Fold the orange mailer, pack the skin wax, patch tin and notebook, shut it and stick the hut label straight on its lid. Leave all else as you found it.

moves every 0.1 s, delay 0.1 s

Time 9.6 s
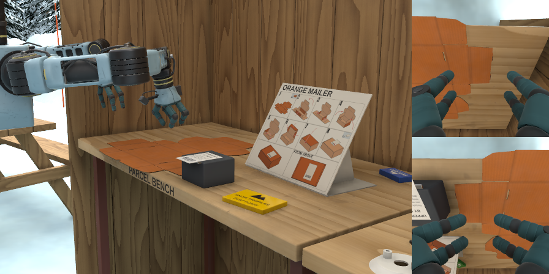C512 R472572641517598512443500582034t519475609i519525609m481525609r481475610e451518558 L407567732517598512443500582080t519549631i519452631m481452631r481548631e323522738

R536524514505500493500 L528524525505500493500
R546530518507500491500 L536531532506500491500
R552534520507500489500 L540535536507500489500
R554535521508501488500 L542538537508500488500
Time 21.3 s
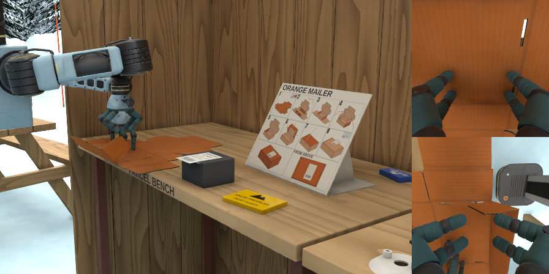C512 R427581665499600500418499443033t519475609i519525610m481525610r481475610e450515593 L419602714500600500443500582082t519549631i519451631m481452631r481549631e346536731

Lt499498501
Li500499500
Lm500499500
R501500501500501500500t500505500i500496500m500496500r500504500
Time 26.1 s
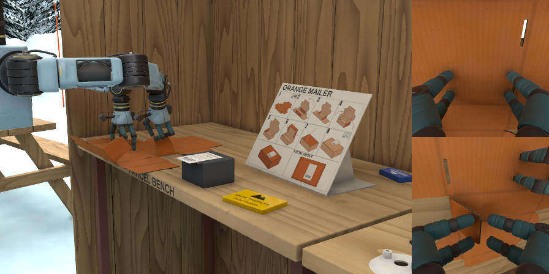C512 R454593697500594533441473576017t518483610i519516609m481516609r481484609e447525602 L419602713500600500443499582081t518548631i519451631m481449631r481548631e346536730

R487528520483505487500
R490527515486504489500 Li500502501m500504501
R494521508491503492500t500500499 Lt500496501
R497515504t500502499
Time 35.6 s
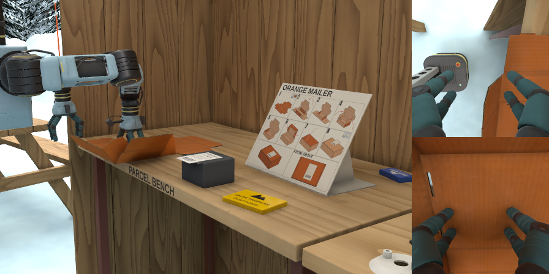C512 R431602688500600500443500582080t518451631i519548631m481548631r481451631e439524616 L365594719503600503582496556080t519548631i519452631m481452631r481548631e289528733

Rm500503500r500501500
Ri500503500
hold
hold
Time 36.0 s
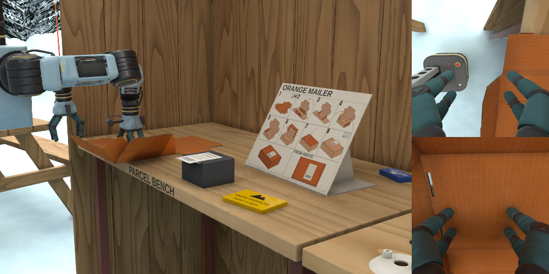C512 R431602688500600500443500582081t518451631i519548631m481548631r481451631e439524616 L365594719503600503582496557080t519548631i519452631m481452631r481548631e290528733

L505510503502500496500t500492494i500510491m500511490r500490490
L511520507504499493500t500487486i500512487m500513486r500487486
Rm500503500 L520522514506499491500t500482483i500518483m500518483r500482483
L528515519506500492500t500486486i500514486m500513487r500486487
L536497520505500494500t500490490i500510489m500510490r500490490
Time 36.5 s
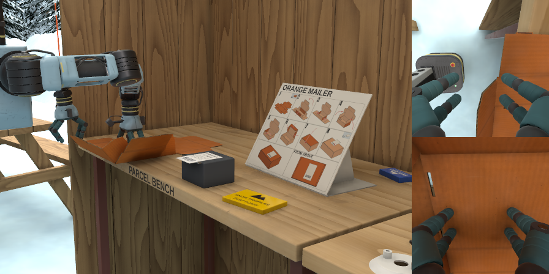C512 R431602688500600500443500582081t518452631i519548631m481548631r481451631e439524616 L368598721509599506582489557054t518535619i519464620m481465619r481535619e291529733

L543482516t500498499i500502499m500503499r500497499
L549474505500500499500t500493497i500512495m500512495r500488495e544497511
Ri500503500 L552476493498500502500t500488494i500520490m500521489r500480489
L550483478496500506500t500484489i500525483m500526482r500476483
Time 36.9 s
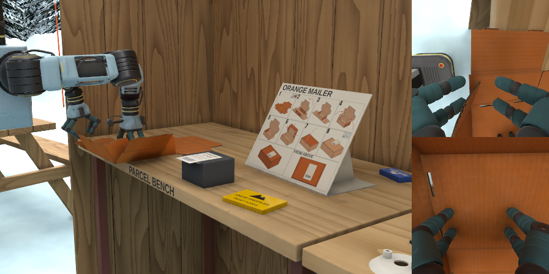C512 R431602688500600500443500582081t518451631i519548631m481548631r481451631e439524616 L381596727514599509581483556034t518525611i519474612m481474612r481525612e300530736

L544492465494500509500t500504500i500494500m500495499r500507500
L531500455493500511500t500510503i500485505m500486503r500515505
Rm500504499 L517507450493500511500t500510503m500479508r500517508
L502511454494500508500i500491503m500484504r500508503
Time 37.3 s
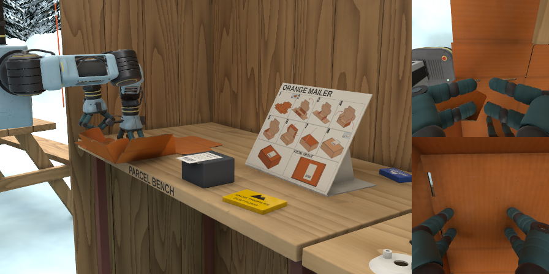C512 R431602688500600500443500582081t518452631i519548631m481548631r481451631e439524616 L396592718505600503582494557021t519521608i519484606m481483606r481517606e320530738

L493512462496500505500m500489502
Ri500503500m500499500 L492509477
hold
Rt501500500 L503497505500500499500m500493500
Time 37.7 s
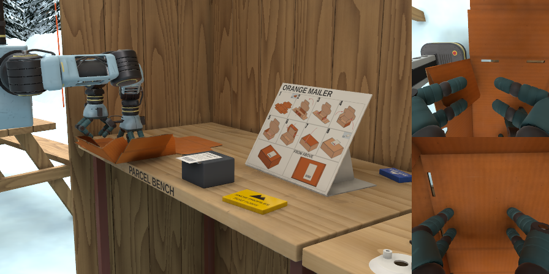C512 R431602688500600500443500582081t518452631i519548631m481551630r481451631e439524616 L395595704498600498582503557033t519525609i519475609m481474610r481525609e328533737

L507489517501500499500
Rm500499500 L505478522501500498500
L499470521502500498500e489484503
Rr500501501 L492466515m500494499
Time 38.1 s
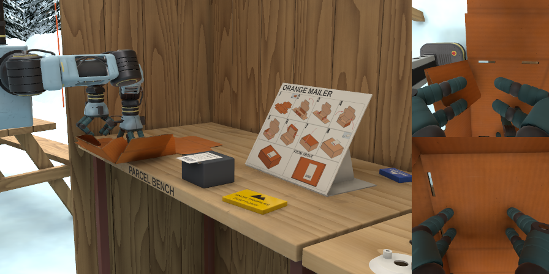C512 R431602688500600500443500582081t519452631i519548631m481550631r481451631e439524616 L397593708498600499582502557034t519525609i519475609m481474611r481525609e327532737

Ri500504501 L490467510m500499499
L492477505501500499500m500501499
Rt500500501
hold
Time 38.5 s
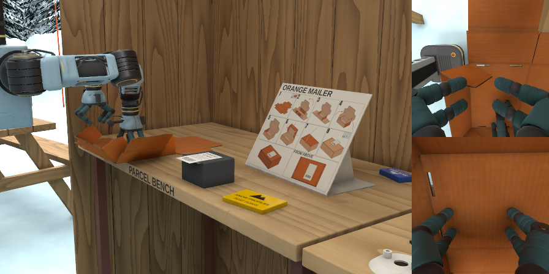C512 R431602688500600500443500582081t519451631i519548631m481550631r481451631e439524616 L394582712501600500582499557034t519525609i519475609m481474610r481525609e322527738

hold
hold
Ri500504500 L501500500
hold
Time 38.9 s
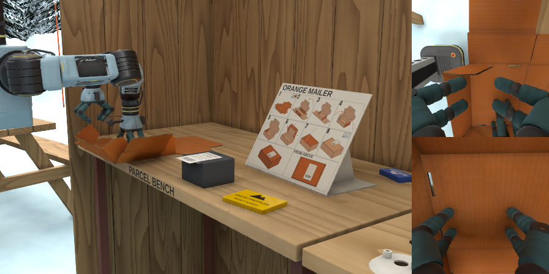C512 R431602688500600500443500582081t519451631i519548631m481550631r481451631e439524616 L393581712501600501582499557034t519525609i519475609m481475610r481525609e322526738

L501500501499499500500t500495500i500505500m500504500r500495500
L504500504498491501500
Rr500501500 L509500509497482501500i500505500m500504500r500495500
Rt500499500 L516500515495470501500t500495500i500505500m500505500r500495500
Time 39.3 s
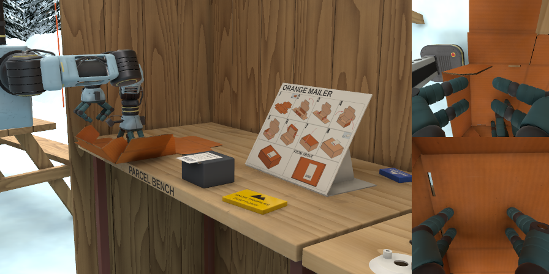C512 R431602688500600500443500582081t519451632i519548631m481550631r481451631e439524616 L394581713501600500581500559027t519522609i519478609m481477610r481522609e322527738

L520500520493460501500t500498499i500503499m500503499r500497499
L524499524492452501500t500493496i500510494m500511494r500490494
L525499526491448502500t500497499i500504498m500504498r500496498
Rt499499499i500505499 L526499527491447502500t500494497i500509495m500509495r500491495e513501498
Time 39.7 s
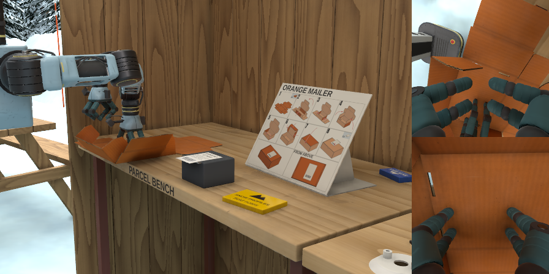C512 R431602688500600500443500582081t519451631i519548631m481550631r481451631e439524616 L399581718501600493552506585017t519517608i519484608m481482608r481516608e324528738

L526500527491446502500t500502502i500497503m500497503r500503503e512499498
L526500527491446501500m500497503
L525501528491447501500
Rt500500501m500499501 L523510533491453500500
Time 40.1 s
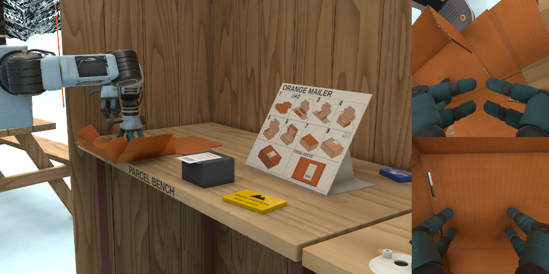C512 R431602688500600500443500582082t518451630i519549631m481550631r481451631e439524616 L408581727505598483493517598013t519515608i519486607m481485608r481514608e329528737

L520522538490460499500
Ri500504501 L513536541490473498500r500501500
Rt500501501m500498501 L508544541491486496500
L503548539492495495500
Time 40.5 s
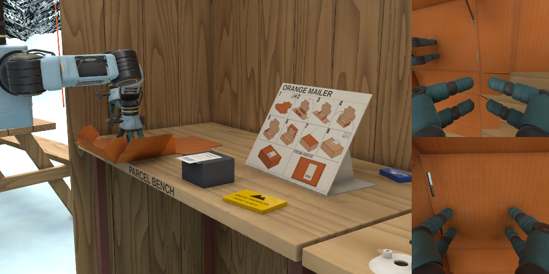C512 R431602688500600500443500582085t518450631i519552631m481549631r481451631e439524616 L415586739515596477448528581016t519517609i519484609m481484609r481516609e332531736

L502547535494499495500
Ri500500501m500497501r500503501 L501540524497500496500
Rt500506501i500491501m500490501r500510501 L501531511
Rt500512500i500483500m500482500r500518500 L501521502
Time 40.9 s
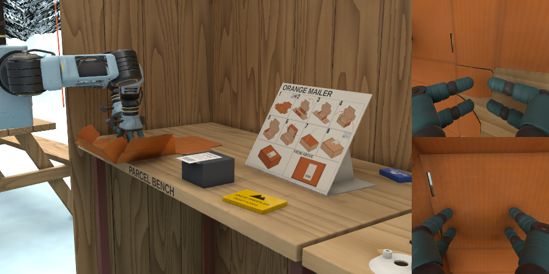C512 R431602688500600500443500582085t518450631i519552631m481549631r481451631e439524616 L416601750521593469446537575016t519517609i519484609m481484609r481517609e337539734

Rt500518500i500474500m500474499r500527499 L502513498
Ri500474499 L503507496
Rt500508500i500484500m500488500r500513500 L504503494500500500500e505498500
Rt500499500i500494500m500502500r500500501 L505501493
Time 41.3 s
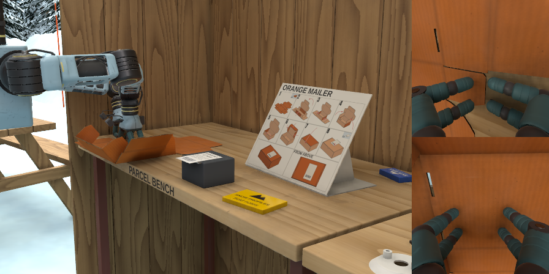C512 R431602688500600500443500582063t518461631i519541632m481533631r481465631e439523616 L416607751522593469447537576016t519517609i519484609m481484609r481517609e338541733

Rt500496501i500500501m500509501r500494501 L505500493
Rt500495501i500502501m500512501r500492501 L504500494
Rt500494500i500504500m500512500r500490500
Rt500494500i500507500m500511500r500490500 L503498496
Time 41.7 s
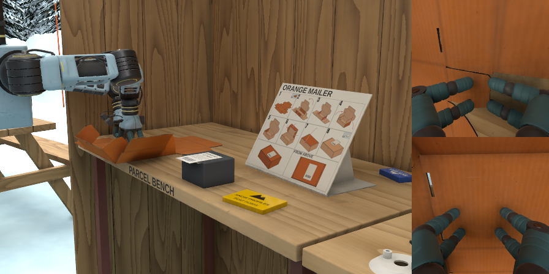C512 R431602688500600500443500582060t518461631i519537631m481533631r481466631e439524616 L417607749522593469447537576017t519517609i519484609m481484609r481517609e339540733

Rt500494500i500508500m500510500r500490500 L503495496
Rt500494500i500509500r500490500 L503491496499501499500
Rt500493500m500507500 L503487496498500499500r500499500
Ri500509500r500494500 L504483495496500497500t500498500r500498500
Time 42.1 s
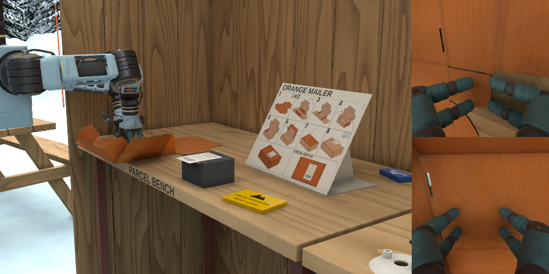C512 R431602689500600500443500582061t518460631i519537631m481540631r481459631e439524616 L417606749522593469447538576018t519518610i519484609m481484609r481518609e338540733

L505481494494500496500t500497499
Ri500506500m500507500 L507478490492500494500r500497499
L509477487492501493500t500496499
Rt500493500r500499500 L512476482495501492500t500496499r500497499
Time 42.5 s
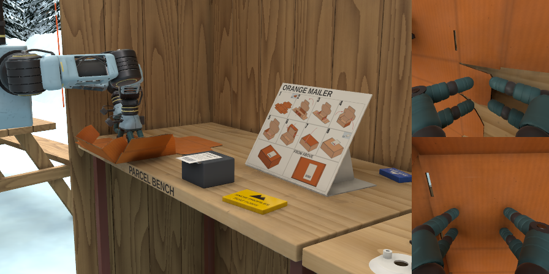C512 R431602689500600500444500583068t518460631i519544631m481540631r481454631e439524616 L418600748525590464448544573018t519519610i519484609m481484609r481518610e337539734

L515478476499501491500t500496499r500497499
L520482470505500491500
L523487465510499492500
L526495462515498495500t500501503e497493502
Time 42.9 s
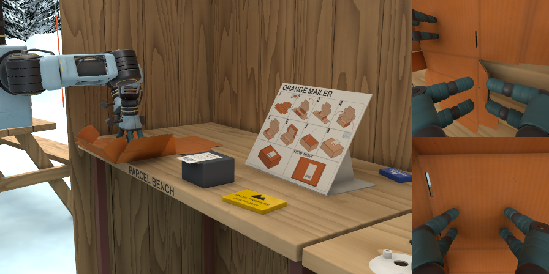C512 R431602688500600500444500583069t518459631i519544631m481540631r481453631e439524616 L422591743533586462453550573013t518514606i519484609m481484609r481515608e334537735

L528504460518498498500t500504504r500502501e508493499
L527515461520497504500t500507505e521492495
L525523465521496509500t500510506
L522530471522495512500t500512507
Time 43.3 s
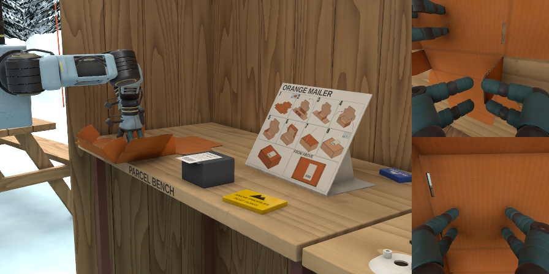C512 R431602688500600500444500583070t518460631i519546631m481543631r481454631e438524616 L431589731536591479453537580008t518508605i519484609m481484609r481516609e336534735

L519527475521495512500t500507503
L514528480519495511500
L510527486515496509500t500501500
L506521492510497506500
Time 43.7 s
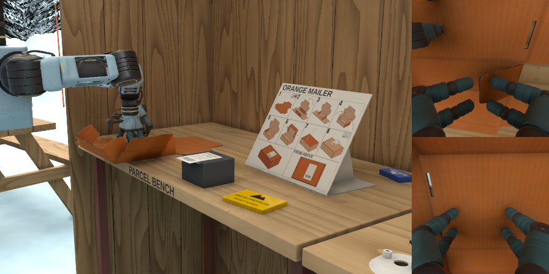C512 R431602688500600500444500583070t518459631i519545631m481542631r481453631e439524616 L437599723523597503445510583021t518521611i519484609m481484609r481516609e349534729

L504514496505499503500t501498499
L501508498t501497499
L500503500
L497493505t500497500
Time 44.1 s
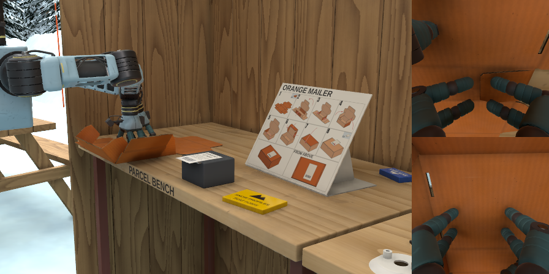C512 R431602688500600500444500583070t518459631i519545631m481542631r481453631e439524616 L438604721517598512443500582020t519520610i519484609m481484609r481516609e355535726

L493481511t500497500
L487473520
L482472527
L478480531498500502500
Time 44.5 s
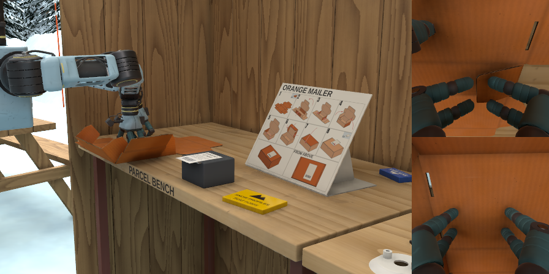C512 R431602688500600500444500583070t518459631i519545631m481542631r481453631e439524616 L436599724517598512443500582016t519517610i519484609m481484609r481516609e352533728

L478488531498500503500e480491511
L478496526499500502500t499500499
L479501520501500499500
L485502512
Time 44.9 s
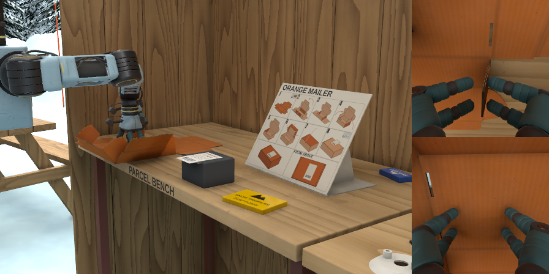C512 R431602688500600500444500583070t518459631i519545631m481542631r481453631e439524616 L428594734516598510443500582016t519516609i519484609m481484609r481516609e344530732

hold
hold
hold
hold
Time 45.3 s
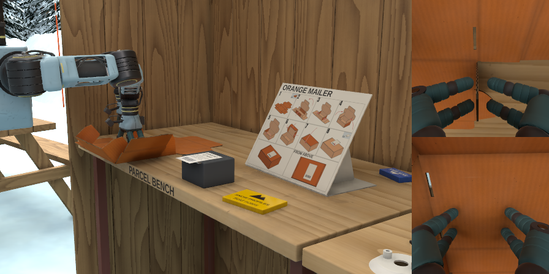C512 R431602688500600500444500583070t518459631i519545631m481542631r481453631e439524616 L424595737517598511443501582016t518516609i519484609m481484609r481516609e339530734

hold
Lt500497508i500506503m500506503r500494503
hold
Lt500500508i500506503m500511494r500489494
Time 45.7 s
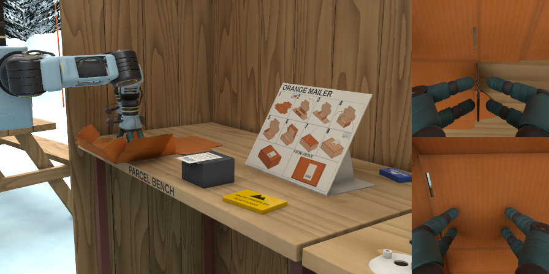C512 R431602688500600500444500583070t518459631i519545631m481542631r481453631e439524616 L424595737517598511443500582013t519515613i519486610m481486611r481514610e339530734

Lt500506509i500505503m500512492r500488492
Lt500508508i500502503m500511491r500489491
Lt500509508i500500504m500510491r500490491
Lt500511507i500501504m500510491r500490491
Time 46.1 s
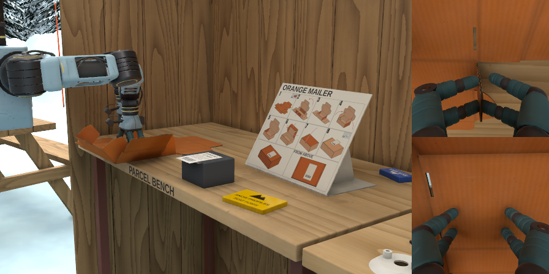C512 R431602688500600500444500583070t518459631i519545631m481542631r481453631e439524616 L424595737517598511443500582014t518521624i519491614m481493607r481507608e340530734

Lt500511506i500502503
Lt500508504i500502503
Li500500504
Li500498504
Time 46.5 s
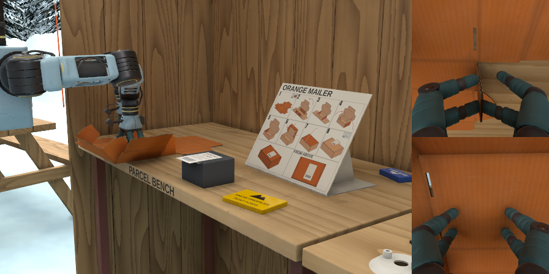C512 R431602688500600500444500583070t518459631i519545631m481542631r481453631e439524616 L424595737517598511443500582026t518533631i519491618m481494607r481507607e340530734

hold
Li500490505
Li500490505
L497497496500500501500
L489493490498500503500i500494504
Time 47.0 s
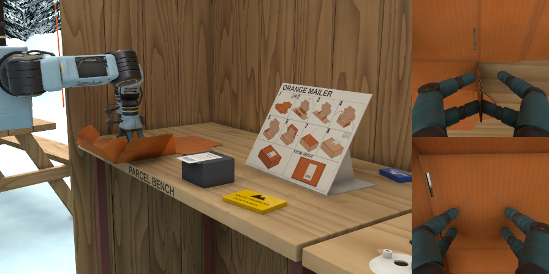C512 R431602688500600500444500583070t518459631i519545631m481542631r481453631e439524616 L424595737517598511443500582034t518534631i519483624m481494607r481507607e340530734

L481491484497500506500i500495504
L475492480495500507500i500495503
L472496479495500508500
L471499479495500508500
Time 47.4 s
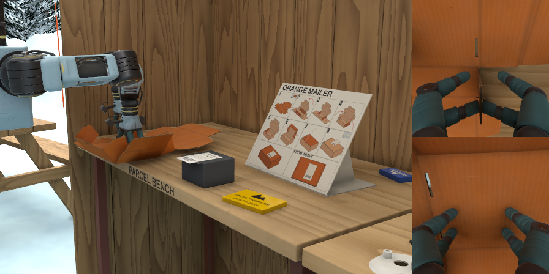C512 R431602688500600500443500582074t518456631i519546631m481544631r481453631e439524616 L419593733513599509443500582041t518534631i519476629m481493607r481507607e337529735

R501502498 L471504479495501508500
R499489499 L472511479494501508500
R496471499i500501501 L474517480495500507500
R492452499t500499500i500502500m500501500r500498500e502474495 L476521483497500505500i500497502e491504502
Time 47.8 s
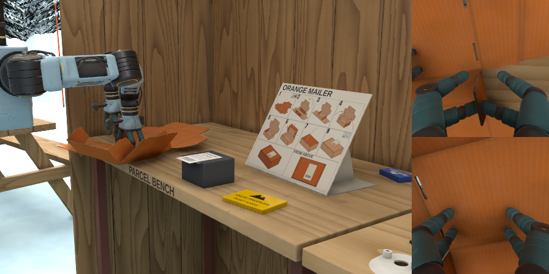C512 R431602688500600500443500582078t518452631i519547631m481547631r481453631e439524616 L410594727504600503443500582042t518534631i519475629m481494607r481507607e332530736

R491443496e502470493 L479521486
R492446495i500501500r500499500e501472493
R496460496 L492517495
R499477498
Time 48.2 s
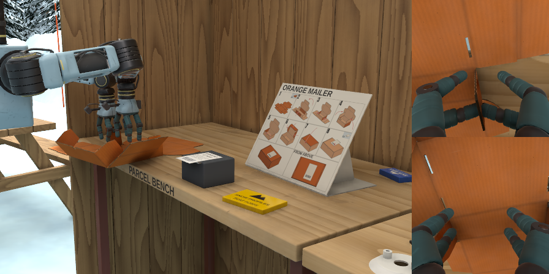C512 R428586687500600501443500582081t518452631i519548631m481548631r481452631e440515613 L404596723502600501443500582045t518534631i519472631m481493602r481507602e329530737

hold
hold
hold
hold
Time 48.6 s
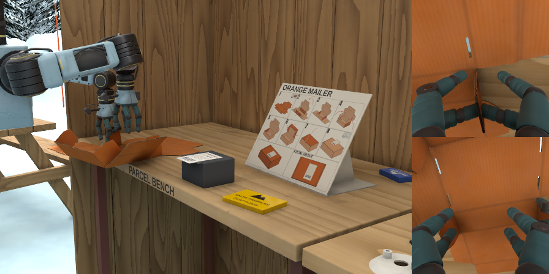C512 R428580687500600500443500582081t518452631i519549631m481548631r481452631e440512612 L404597722502600501443501582046t518534631i519472631m481493601r481507601e329530737

L498506499
L501499500
L508497505
L515497510
L521498516
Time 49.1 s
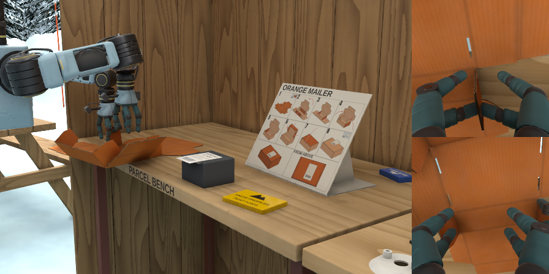C512 R428580687500600500443500582081t518452631i519549631m481548631r481452631e440512612 L405596723501600500443500582046t518534631i519472631m481493605r481506603e330530737

L525499518
L526500519r500491494
L526501519m500510492
L525501519
